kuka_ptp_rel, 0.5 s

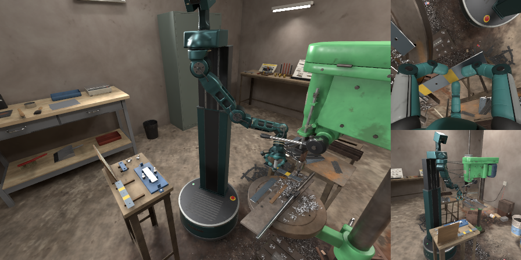R joints -105 32 47 -40 -88 -77, 32 453 770, 0 -1 -100, -99 -11 0, 31, tips 0 -25 137, 18 10 134, -23 13 137. Torso joints 717. Base. Camera 981 446 1503, -77 -43 -47, -47 88 -4

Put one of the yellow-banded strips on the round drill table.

PTP_REL {A1 1.17, A2 3.59, A3 -6.30, A4 2.19, A5 0.59, A6 -1.67}
GRIP(35.5)
SET_thumb({thumb_x 0.0, thumb_y -6.9, thumb_z 1.6})
SET_index({index_x 2.2, index_y 0.9, index_z -0.1})
SET_middle({middle_x -6.9, middle_y 4.0, middle_z 2.4})
